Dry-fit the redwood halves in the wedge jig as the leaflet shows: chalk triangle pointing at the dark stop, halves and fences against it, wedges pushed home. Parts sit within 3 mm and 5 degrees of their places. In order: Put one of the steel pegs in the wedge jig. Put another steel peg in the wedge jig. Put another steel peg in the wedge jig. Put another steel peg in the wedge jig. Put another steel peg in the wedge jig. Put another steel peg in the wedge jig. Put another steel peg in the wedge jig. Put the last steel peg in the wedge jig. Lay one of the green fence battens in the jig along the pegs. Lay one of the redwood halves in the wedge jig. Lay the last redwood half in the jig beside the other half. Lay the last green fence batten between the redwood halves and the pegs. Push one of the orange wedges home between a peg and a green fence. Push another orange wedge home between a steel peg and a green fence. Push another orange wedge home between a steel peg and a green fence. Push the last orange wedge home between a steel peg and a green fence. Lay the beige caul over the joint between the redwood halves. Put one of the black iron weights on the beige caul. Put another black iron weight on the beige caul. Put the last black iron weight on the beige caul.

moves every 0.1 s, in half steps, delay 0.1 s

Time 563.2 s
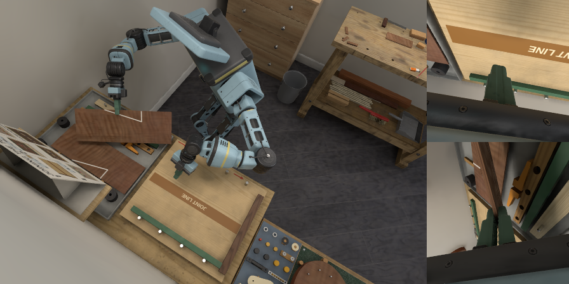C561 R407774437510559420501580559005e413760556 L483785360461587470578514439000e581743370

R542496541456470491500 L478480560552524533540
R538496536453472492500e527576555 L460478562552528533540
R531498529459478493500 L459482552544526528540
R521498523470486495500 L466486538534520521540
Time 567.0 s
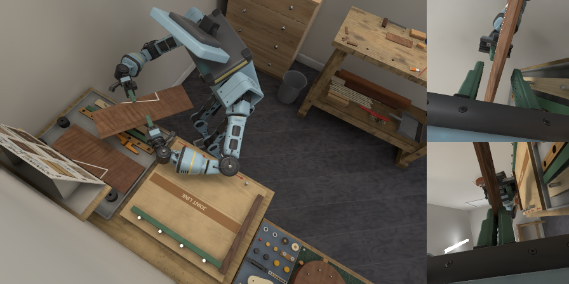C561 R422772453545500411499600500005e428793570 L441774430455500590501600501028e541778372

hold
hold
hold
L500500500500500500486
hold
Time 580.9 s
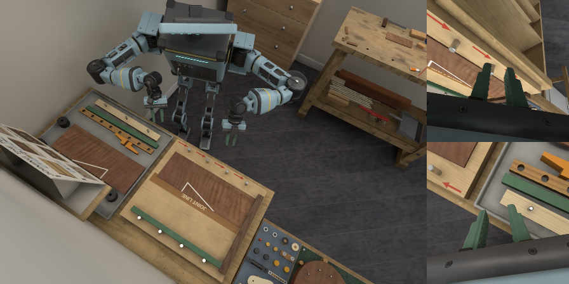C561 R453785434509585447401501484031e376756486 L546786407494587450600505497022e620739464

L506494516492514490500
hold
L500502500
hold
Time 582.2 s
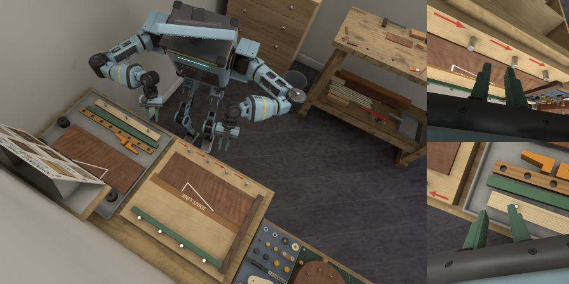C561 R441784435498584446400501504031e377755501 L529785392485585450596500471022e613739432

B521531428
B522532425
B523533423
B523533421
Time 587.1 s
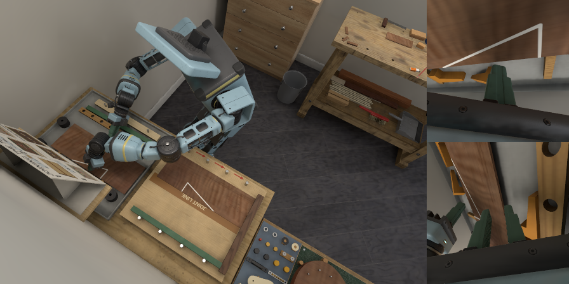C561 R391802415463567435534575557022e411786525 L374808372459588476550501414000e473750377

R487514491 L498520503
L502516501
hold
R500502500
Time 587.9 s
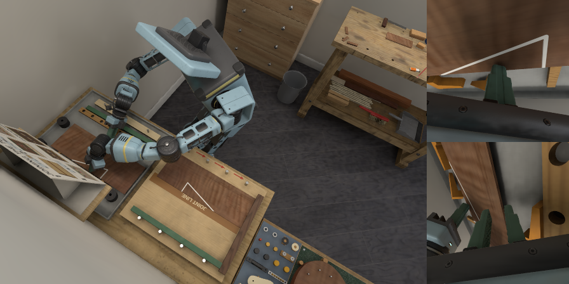C561 R388805412463566435533575557022e412787523 L374810372458587476550501414000e473751377

R480530468
R486514477
R491494487 L500508500504500500500
R495478492499500502500 L500506500510500504500
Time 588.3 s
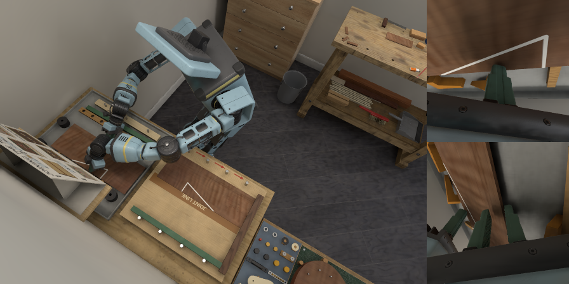C561 R385808408463567435534575558022e413787518 L374810372457587478550503414000e473752377

R498468489491500506500 L500506500511500505500
R497468486482500510500 L502506501511500502500
R496474481481500511500 L502508501508500503500
R495482478485500509491 L503510502506500502500
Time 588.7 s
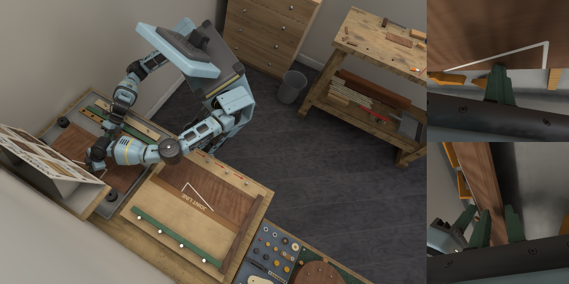C561 R385802405459558430529582550022e413787519 L374809372454587483550509414000e475752375

R498494485490500505500 L502510504
R500504496496500502484
L502512504
R501504503 L502506504
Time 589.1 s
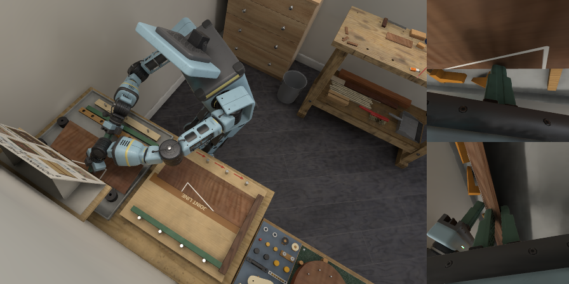C561 R385802403457553427526585546012e414789519 L374809372453587483550511414000e476752374

L505478503493500493500
L514448500486500489500
L548440483490494489500e524452466
L591460465498488489500
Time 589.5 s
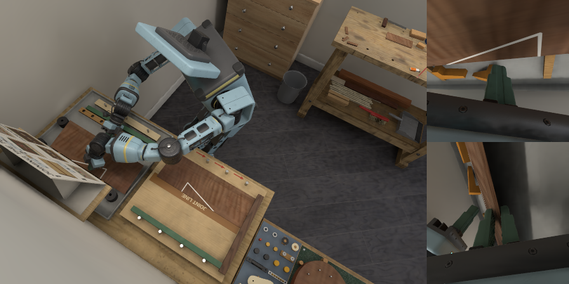C561 R385802404457552426526585545011e414789519 L379800371459588477552502415000e477746371

R500504500504502498500 L614478454505486489500
R499500497 L619484455506484490500
R498484496 L619488455505484492500
R495462492 L621488456504484493500
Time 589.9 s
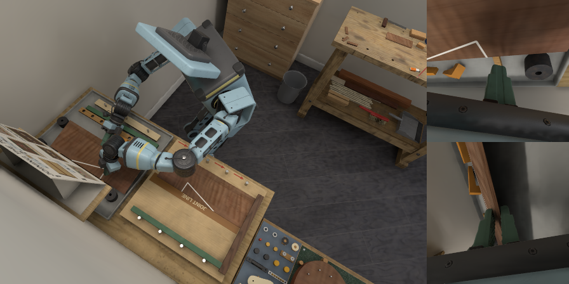C561 R384799403457552426526585545010e414788519 L407796360469592475563500422000e496742355

R493442488 L621486456504484493500
R495430492501500498500 L619486455503484495500e604490455
R507420512499494502500 L620486453501484498500e609488463
R518414531498488503500 L616488455500484500500
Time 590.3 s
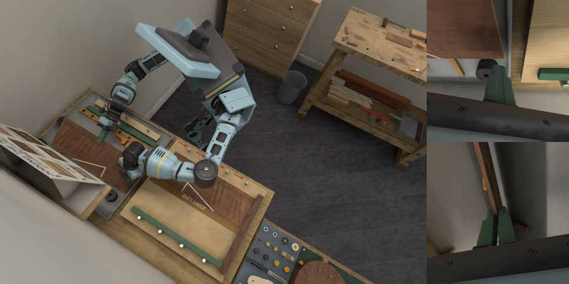C561 R385783404459552425524586546005e410782517 L433792350473592473571500430000e519740345

R523436538503484499500 L595486466497488501500
R524476537513480494500 L574494474497490501500
R519488533516480494500 L558494475496492502500
R518488535516478494500 L561492475496492502500
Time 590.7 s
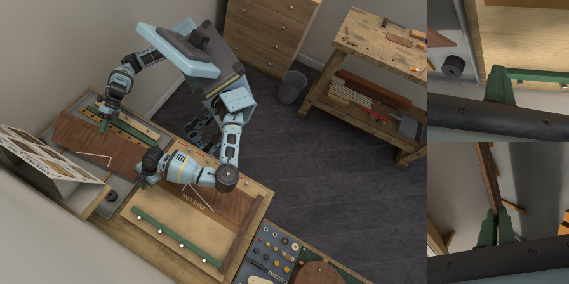C561 R389777411470559425521581555005e406775523 L447791345474591469576499435000e536740342

R528490549517468492500 L583488467495488504500
R540488564515458488500 L605486458493486507500
R544490568500454488500 L614484463497488512500
R543492563482454491500 L597482481508494517500
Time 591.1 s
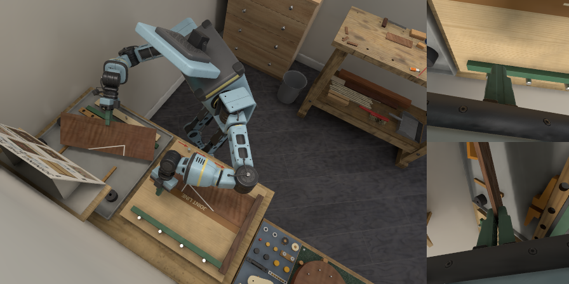C561 R397774423497566425508575566005e403771534 L469787337471588463581502442000e560741344

R537496554468458491500 L542486520528508523500
R530496545460466491500 L485490557547522527540
R525498539456470491500 L449490577554528527540
R522496536453474492500 L436488582554530527540
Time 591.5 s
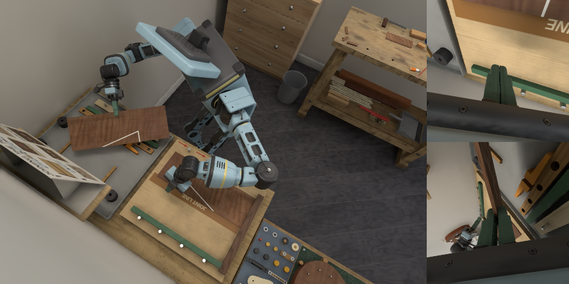C561 R404773434524543413497590543005e409782550 L469785347452587495570535438014e573742348

R522496536452476490500 L434488586556532528530
R523496534453476492500 L437486583553532529500
R516498527464480494500 L449486569544526523500
R511498519476488497500 L461490554534518517500
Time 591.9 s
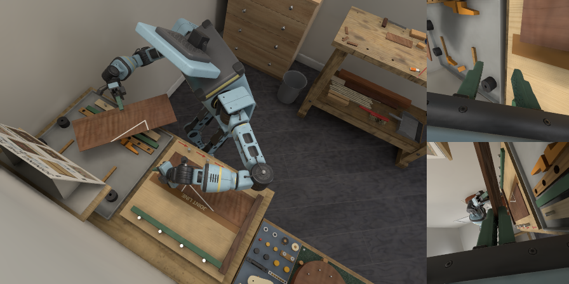C561 R409773441542512410498599512005e419795554 L456781364439570537547570446044e567743346

R510498514481490497500 L469492544528516516500e470502491
R510498514483490496500 L472492544526516514500e472500492
R506498509490494496500 L472490544526516514500
L472490544527516513500
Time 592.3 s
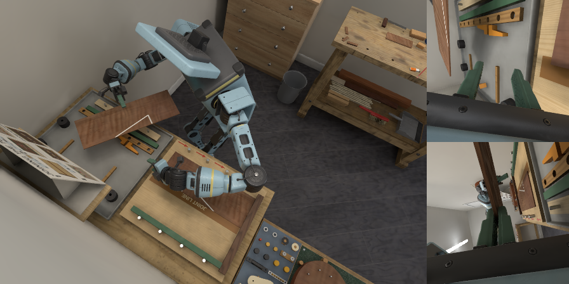C561 R411772444547501412499600500005e423800554 L450779374438553558532584457044e561744344

R500500500498500499500 L472490544527516513500
L471488546528516516500
L463484562539522520500
L455480574548526526500
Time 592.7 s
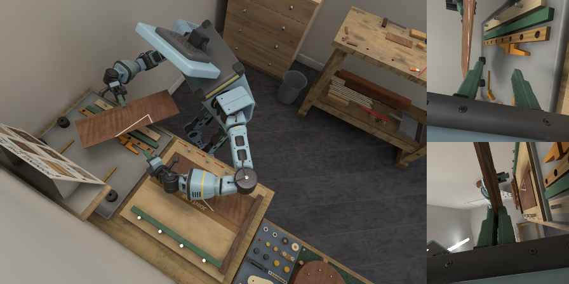C561 R411772444548500412500600500005e423800553 L443777385442529576517596476044e550748342

L458482570544526523500
L467484555536520518500
L483490530521510511500
hold
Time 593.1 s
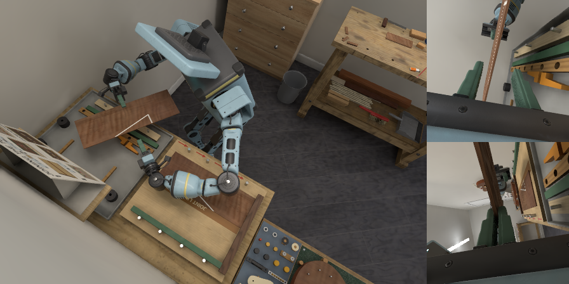C561 R410772444547500412500600500005e423800553 L435774396452500588501600501044e537758343

hold
L500500500500500500500
L497502505
L488502526e486496500
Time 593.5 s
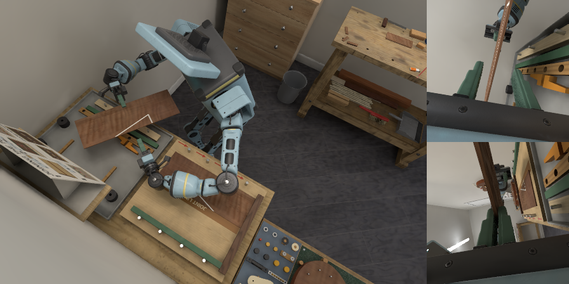C561 R411772444547500412500600500005e423800553 L435774397452500588501600501044e537759343

L477500547
L471498560
L470500562
L473500554
